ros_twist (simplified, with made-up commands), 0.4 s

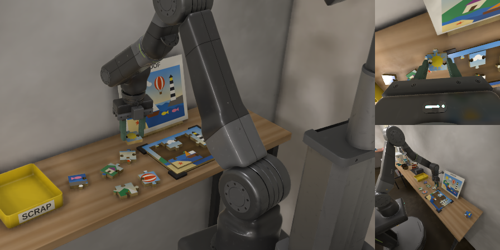R 578 52 67, 5 1 -100, -5 -100 -1, 47. Base. Camera -574 586 822, 73 -47 -49, -51 -86 5

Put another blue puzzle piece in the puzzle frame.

twist: {linear: {x: -0.040, y: -0.103, z: -0.012}, angular: {x: 0.06, y: 0.08, z: -1.75}}
gripper: {position: 0.041}
cmd_vel: {linear: {x: 0.000, y: 0.000}, angular: {z: 0.000}}
